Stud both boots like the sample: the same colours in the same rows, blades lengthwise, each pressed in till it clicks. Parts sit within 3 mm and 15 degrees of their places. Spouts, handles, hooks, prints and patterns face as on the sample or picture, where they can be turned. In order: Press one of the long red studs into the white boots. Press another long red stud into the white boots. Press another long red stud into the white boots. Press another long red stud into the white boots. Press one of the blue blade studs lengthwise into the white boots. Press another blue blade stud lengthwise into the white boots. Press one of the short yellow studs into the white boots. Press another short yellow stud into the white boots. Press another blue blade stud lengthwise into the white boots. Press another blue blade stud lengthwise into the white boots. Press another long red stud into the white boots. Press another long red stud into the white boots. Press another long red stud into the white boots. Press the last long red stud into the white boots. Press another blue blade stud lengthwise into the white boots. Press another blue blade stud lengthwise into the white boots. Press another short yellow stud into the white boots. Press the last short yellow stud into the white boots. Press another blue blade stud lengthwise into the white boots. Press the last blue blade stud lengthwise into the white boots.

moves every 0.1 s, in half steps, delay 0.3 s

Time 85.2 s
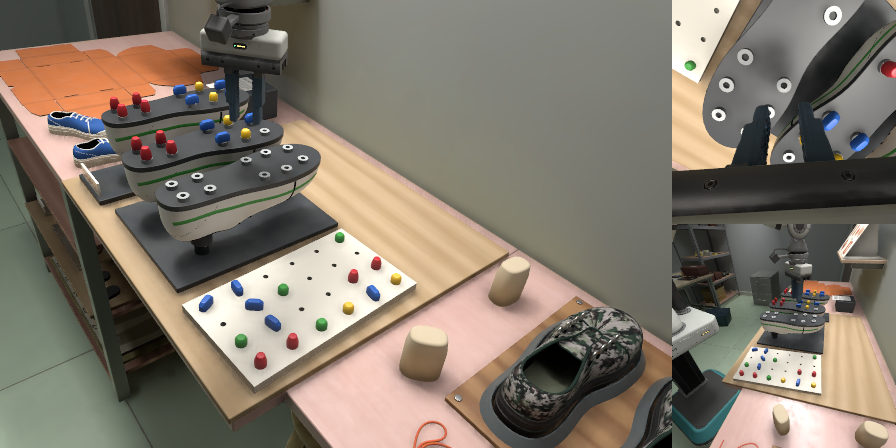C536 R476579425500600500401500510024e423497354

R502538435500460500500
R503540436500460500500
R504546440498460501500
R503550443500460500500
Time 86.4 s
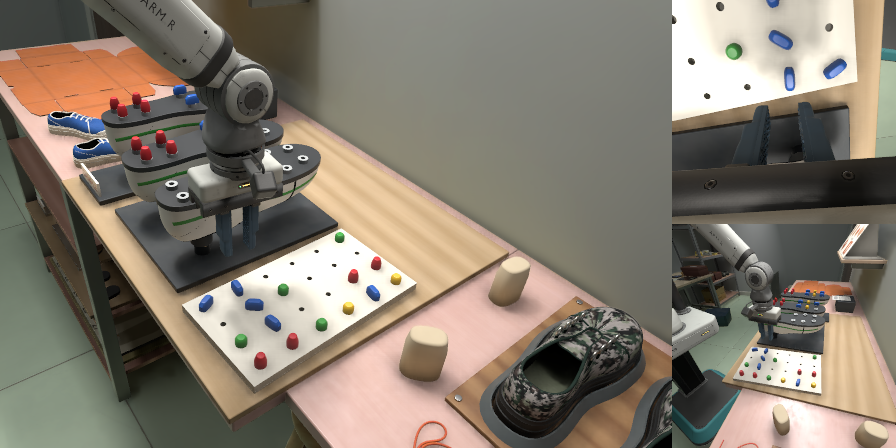C536 R479611387500600501418500443024e427492340

hold
hold
hold
R500520500
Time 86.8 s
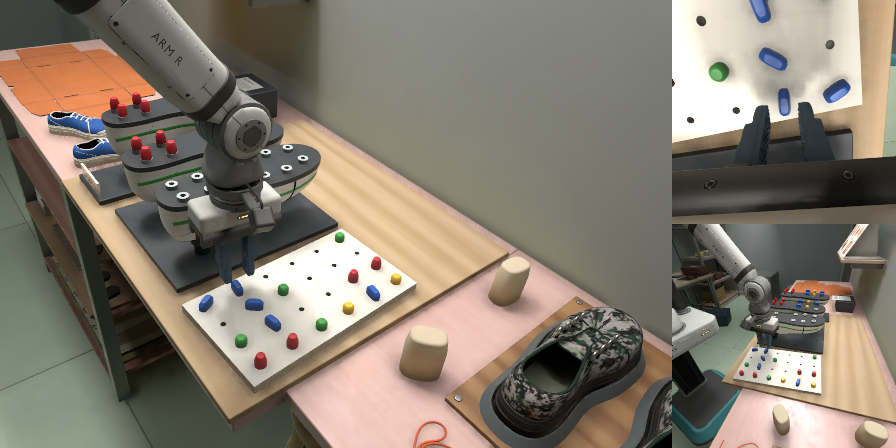C536 R479619385500600500418500443024e430495342

R498540501500502500500
R498538501
R500522500
hold
hold
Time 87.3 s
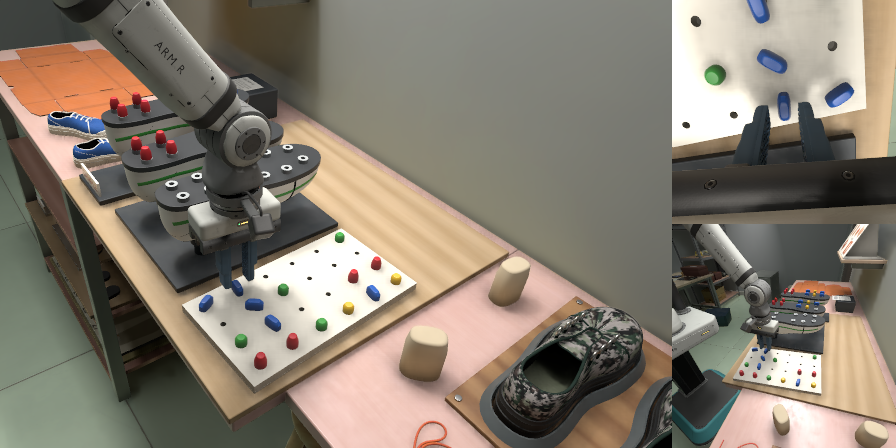C536 R479623385500600500417500444024e431496344

hold
R500498500500500500476
hold
R500500500
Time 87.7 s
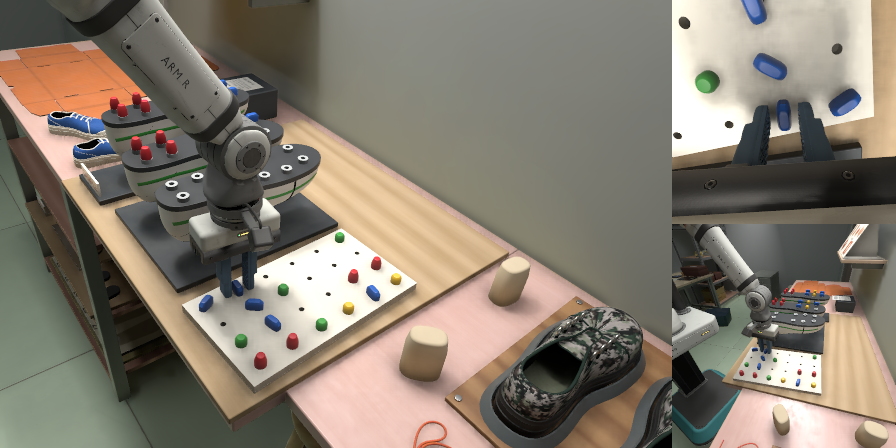C536 R479626385500600500417500444024e433498345

hold
hold
hold
R500492500500502500500
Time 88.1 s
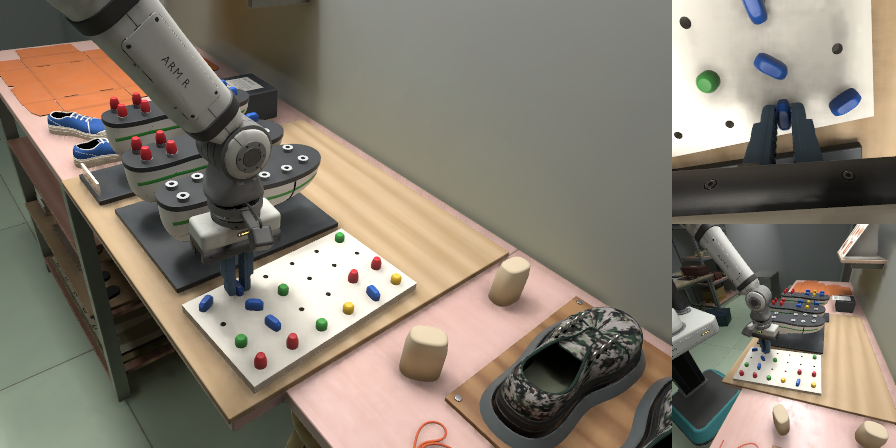C536 R479625385500600500417500444011e433498345

R500476500500504500500
R501454502500512500500
R500432504500524500500
R499416509498534501500
R500412515498540501500
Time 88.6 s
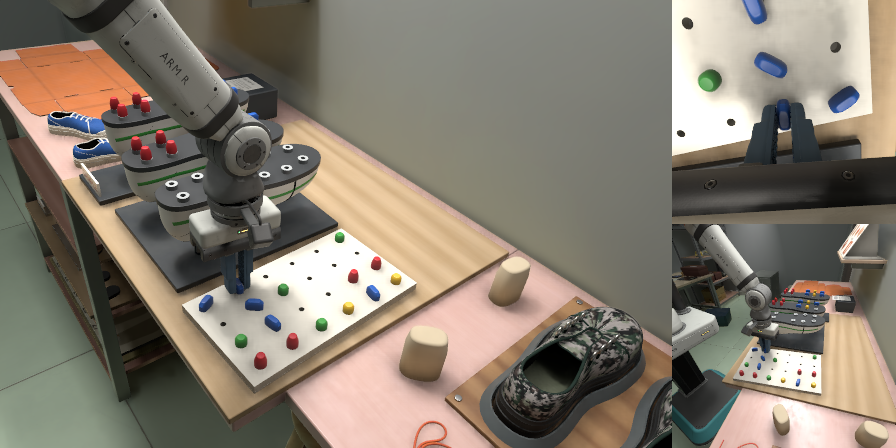C536 R479624385500600500416500445011e432497344

R503414523500540500500
R502418532500540500500
R502422542500540500500
R502430553500540500500
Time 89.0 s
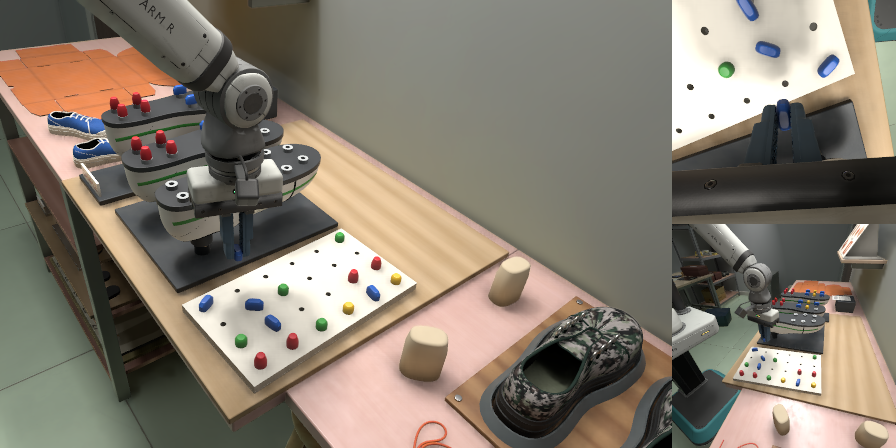C536 R479608387500600500406500465011e425491339

R504440563500540500500
R504452574500540500500
R503466583500540500500
R502480587500540500500
